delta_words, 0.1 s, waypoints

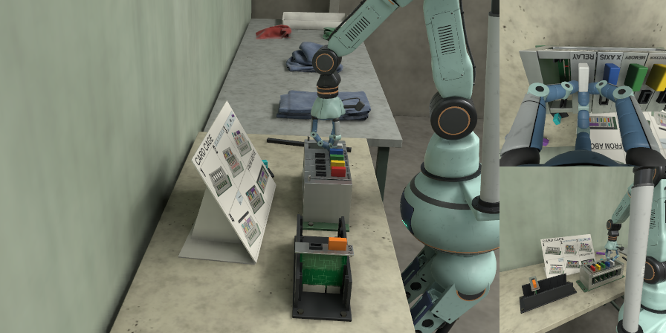R 235 664 1571, 8 100 -6, -55 0 -83, 5, tips 0 -13 142, 8 10 143, -3 4 140. Base. Camera 1668, 0 42 91, 100 -1 0

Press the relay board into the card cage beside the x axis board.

R right 3 down 1 near 2 tipaway 0 open 4t500498499i502501500m499502499 B500500500
